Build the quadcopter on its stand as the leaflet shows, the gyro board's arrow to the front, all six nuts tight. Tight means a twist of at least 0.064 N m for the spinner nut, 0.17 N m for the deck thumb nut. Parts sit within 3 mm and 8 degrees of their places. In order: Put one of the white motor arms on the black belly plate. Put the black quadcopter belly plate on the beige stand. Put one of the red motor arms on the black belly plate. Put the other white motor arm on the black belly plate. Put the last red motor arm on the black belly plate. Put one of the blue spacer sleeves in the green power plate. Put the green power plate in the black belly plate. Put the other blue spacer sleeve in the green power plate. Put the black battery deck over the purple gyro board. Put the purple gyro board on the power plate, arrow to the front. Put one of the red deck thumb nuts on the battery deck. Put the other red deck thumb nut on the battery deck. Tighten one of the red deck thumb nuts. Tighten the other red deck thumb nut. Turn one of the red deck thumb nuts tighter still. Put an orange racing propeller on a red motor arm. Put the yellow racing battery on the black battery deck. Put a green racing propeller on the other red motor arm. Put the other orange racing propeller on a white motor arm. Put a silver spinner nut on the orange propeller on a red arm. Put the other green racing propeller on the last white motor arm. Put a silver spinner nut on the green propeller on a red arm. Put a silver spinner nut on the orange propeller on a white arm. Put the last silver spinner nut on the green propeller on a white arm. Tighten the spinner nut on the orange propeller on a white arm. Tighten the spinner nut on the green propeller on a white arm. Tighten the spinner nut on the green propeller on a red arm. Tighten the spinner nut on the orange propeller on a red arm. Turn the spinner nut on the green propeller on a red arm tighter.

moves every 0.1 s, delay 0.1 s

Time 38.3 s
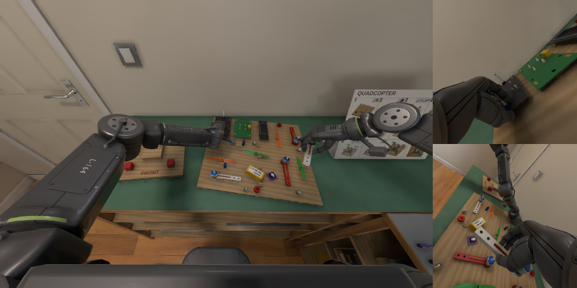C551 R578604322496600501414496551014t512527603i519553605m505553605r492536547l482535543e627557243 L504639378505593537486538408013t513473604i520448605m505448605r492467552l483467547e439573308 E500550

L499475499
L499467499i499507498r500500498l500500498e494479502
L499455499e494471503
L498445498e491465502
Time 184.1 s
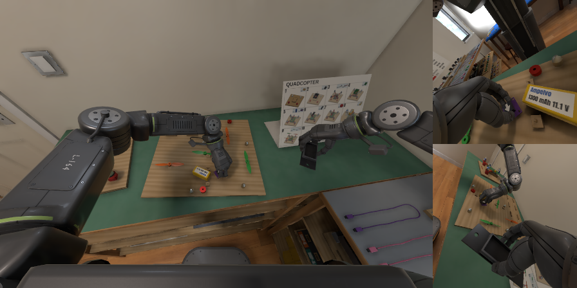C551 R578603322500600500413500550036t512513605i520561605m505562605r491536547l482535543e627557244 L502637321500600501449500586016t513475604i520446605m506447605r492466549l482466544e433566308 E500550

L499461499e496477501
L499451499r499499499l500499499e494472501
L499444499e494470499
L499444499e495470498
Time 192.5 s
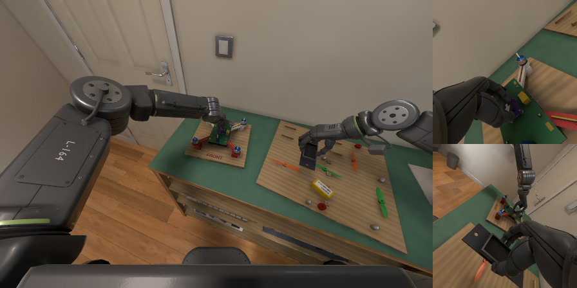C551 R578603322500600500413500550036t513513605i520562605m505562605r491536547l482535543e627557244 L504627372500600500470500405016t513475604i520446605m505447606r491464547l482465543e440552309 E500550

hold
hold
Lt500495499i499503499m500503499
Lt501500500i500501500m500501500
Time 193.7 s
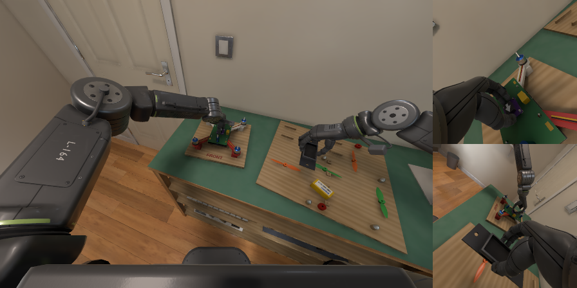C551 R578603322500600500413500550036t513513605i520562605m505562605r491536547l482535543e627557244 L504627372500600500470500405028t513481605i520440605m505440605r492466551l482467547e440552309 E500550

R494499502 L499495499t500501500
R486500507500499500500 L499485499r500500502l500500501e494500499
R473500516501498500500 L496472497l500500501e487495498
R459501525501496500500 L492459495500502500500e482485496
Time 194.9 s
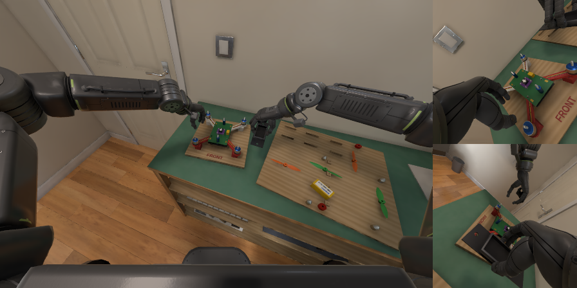C551 R536605350499600503407498538036t513513605i520562605m505562605r491536547l482535543e606551285 L475605355500600501448501415029t513481605i520440605m505439605r492466555l482466549e403541293 E500550

R441501536503495501500 L441498464499515500500e447507455
R441501536503495501500 L440497464499515500500
R442504535503495501500 L441498464499515500500
R445510535503495500500 L441498465499515500500
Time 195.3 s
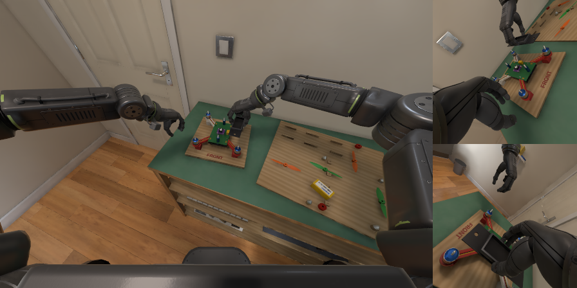C551 R516606363498600505405497532036t513513605i520562605m505562605r491536547l482535543e588554300 L455605343500600501433501425029t513481605i520440605m505439605r492466555l482466549e385544276 E500550

R454516528502496500500 L441498465499515500500
R469520519 L442497465499515500500
R484519509 L443497465499515500500
R495513503502500501500e489508504 L445497466499514501500
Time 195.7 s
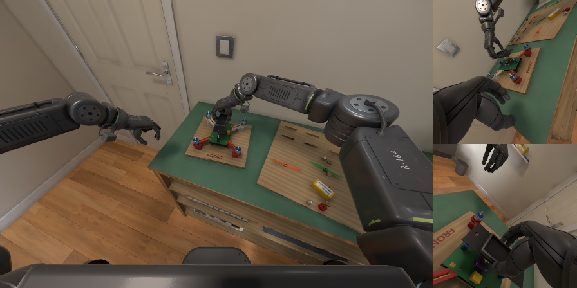C551 R504613371498600505404497528036t513513605i520562605m505562605r491536547l482535543e573560306 L435604331501600501421501438029t513481605i520440605m505439605r492466555l482466549e374552257 E500550

R500507500 L452497470499512501500
R502503500 L462498476499510501500
R502503500 L475498484499507500500
hold
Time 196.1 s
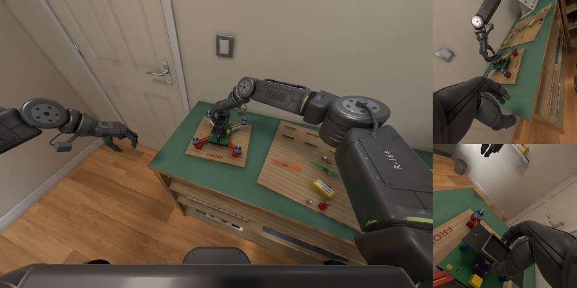C551 R503614372497600507404496528036t513513605i520562605m505562605r491536547l482535543e572560307 L420603323500600501414501449029t513481605i520440605m505439605r492466555l482466549e371556245 E500550

R501502499
R501502498
hold
R501501498
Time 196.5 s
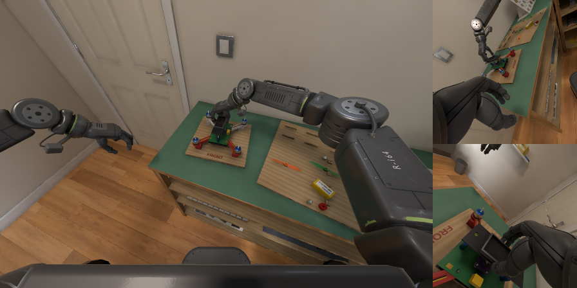C551 R503615371497600507404496528036t513513605i520562605m505562605r491536547l482535543e572560306 L419603322500600500413500450029t513481605i520440605m505439605r492466555l482466549e370556244 E500550

R501500499
hold
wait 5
Rt500515498
R502499498 L502499499
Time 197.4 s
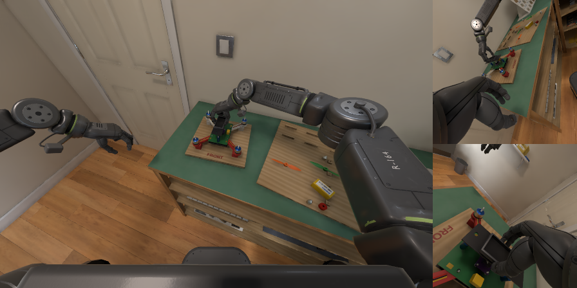C551 R503616372497600507404496528036t512513605i520562605m505562605r491536547l482535543e572561306 L419603323500600500414500450029t513481605i520440605m505439605r492466555l482466549e371556244 E500550

R503499498
hold
L502499499
hold
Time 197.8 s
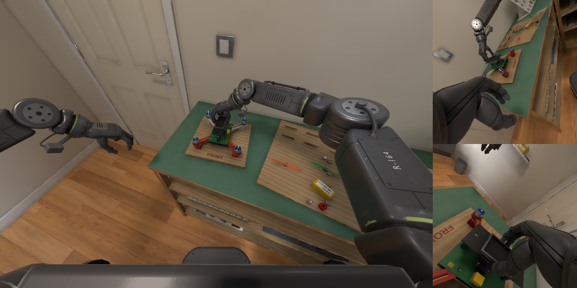C551 R504616371497600507404496528037t512512605i520561605m505562605r491536547l482535543e573561306 L419603323500600500414500450029t513481605i520440605m505439605r492466555l482466549e371556244 E500550

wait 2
R502501498499500500500
R504502498
R504502498499501500500
hold
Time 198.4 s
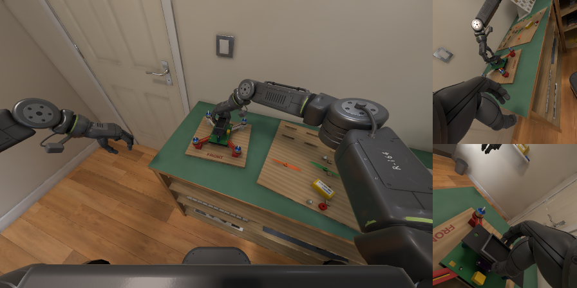C551 R504616371497600506404496528037t512512605i520561605m505562605r491536547l482535543e573561306 L419603323500600500414500450029t513481605i520440605m505439605r492466555l482466549e371556244 E500550

R502502498
R501504499
R501506499
R501506499
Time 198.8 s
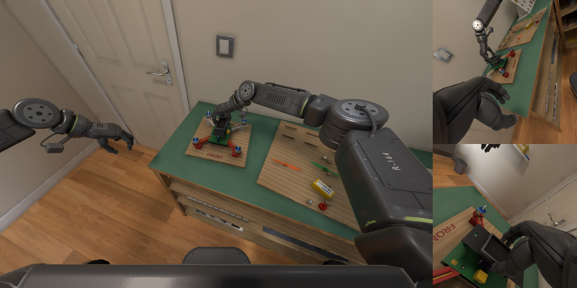C551 R504618371498600506404496529037t512512605i520561605m505562605r491536547l482535543e573562306 L419603323500600500414500450029t513481605i520440605m505439605r492466555l482466549e371556244 E500550

R501506498
R501505498
R501505498t502515498
R501505499
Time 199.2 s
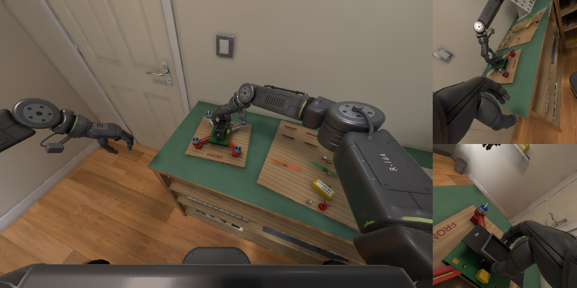C551 R504620371498600506404496529037t512512605i520561605m505562605r491536547l482535543e573563306 L419603323500600500414500450029t513481605i520440605m505439605r492466555l482466549e371556244 E500550

R501506499
R501506499
hold
hold
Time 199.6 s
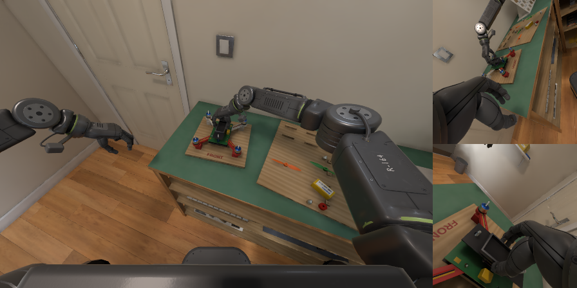C551 R504622371497600506404496529036t512512605i520561605m505562605r491536547l482535543e572564306 L419603323500600500414500450029t513481605i520440605m505439605r492466555l482466549e371556244 E500550

Rt501512498i500494499m500494498
R501501499t500504500i500498500m500498500
Rt500499500i500501500m500501500
Rt500499500
Rt500498500i500502500m500502500
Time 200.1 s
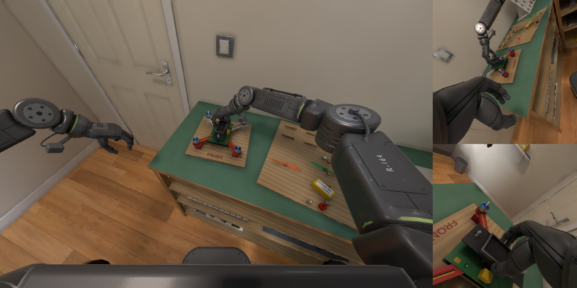C551 R504622371498600506404496529040t512510605i520563605m505563606r491536547l482535543e572564306 L419603323500600500414500450029t513481605i520440605m505439605r492466555l482466549e371556244 E500550

Rt500498500i500503500m500502500
Rt500495500i500507500m500506500r500500501l500500501
Rt501493500i499510500m500509500l500498502
Rt501495500i499507500m500507500r500498505l500499502
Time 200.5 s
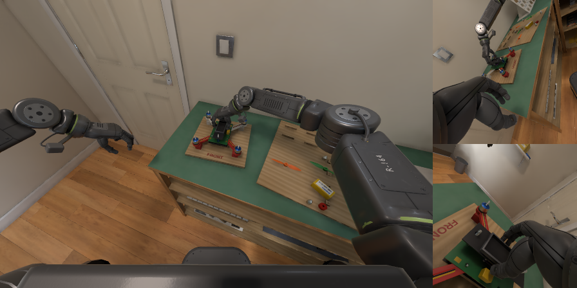C551 R504622371498600506404496529054t513505605i520571606m505570606r491536548l481534544e572565306 L419603323500600500414500450029t513481605i520440605m505439605r492466555l482466549e371556244 E500550

Rt501500500i500503500r500499503l501499504
R501498499t500502500r501498504
R501491499r501499503
R501483499l500500501
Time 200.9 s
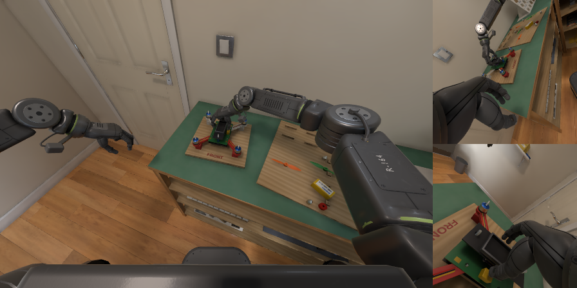C551 R504622371498600506404496529054t513505605i520573606m505572606r492533553l482534548e572564306 L419603323500600500414500450029t513481605i520440605m505439605r492466555l482466549e371556244 E500550

R501472498t500501500r500500502l500500501e501482501
R501464498l500500501
R501464498r499500502l500499502
R501471498
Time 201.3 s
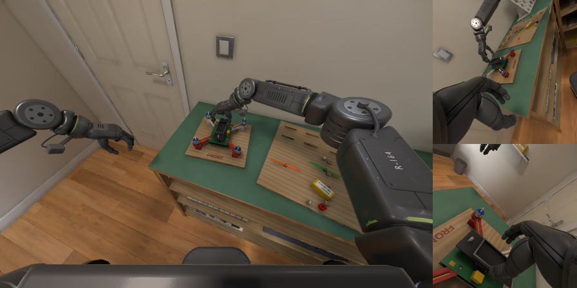C551 R504612371498600506404496529054t513506605i520573606m505572606r492533555l482533549e574559306 L419604323500600500414500450029t513481605i520440605m505439605r492466555l482466549e371557244 E500550

R501482498
R501491499
hold
hold
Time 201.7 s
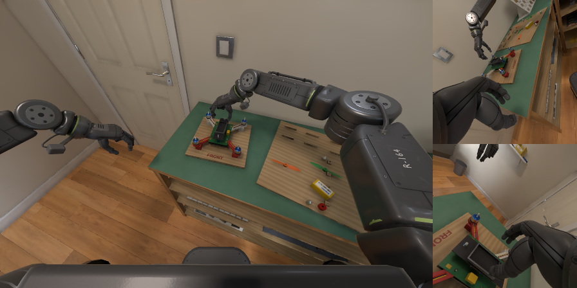C551 R504608371498600506404496529054t513506605i520573606m505572606r491533556l482533550e574557306 L419604323500600500414500450029t513481605i520440605m505439605r492466555l482466549e371556244 E500550

hold
B499497500
B496490500
B491478500
B487466499
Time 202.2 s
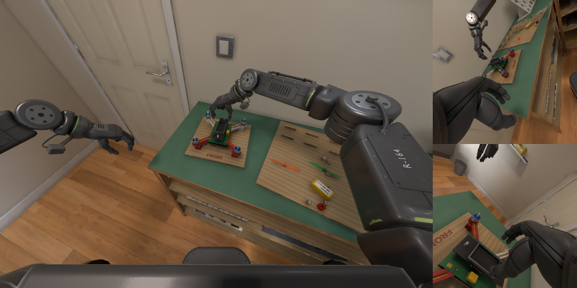C551 R505608371498600505404496529054t513506605i520573606m505572606r491533556l482533550e578556304 L420604322501600500414500450029t513481605i520440605m505439605r492466555l482466549e374556243 E500550

B483456499
B480449499
B478443499
B478441499
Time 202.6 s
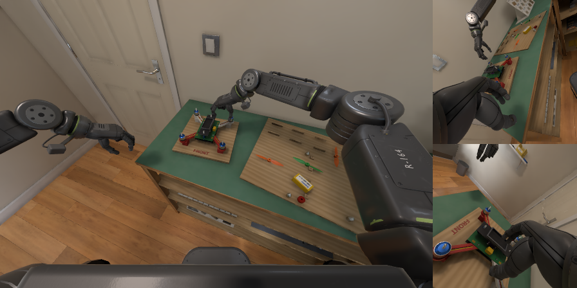C551 R505607371497600506404496529054t513506605i520573606m505572606r491533556l482533550e578557304 L420603322500600500413500450029t513481605i520440605m505439605r492466555l482466549e374556243 E500550

B478443499
B479447499
B481453499
L499500499 B485461499
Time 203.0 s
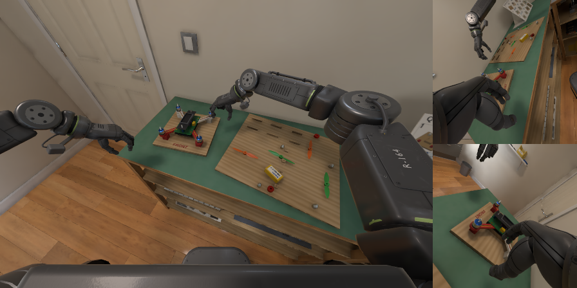C551 R504608371497600506404496529054t513506605i520573606m505572606r491533556l482533550e573557306 L419603323500600500414500450029t513481605i520440605m505439605r492466555l482466549e370557245 E500550

B490472500
B494485500
hold
hold
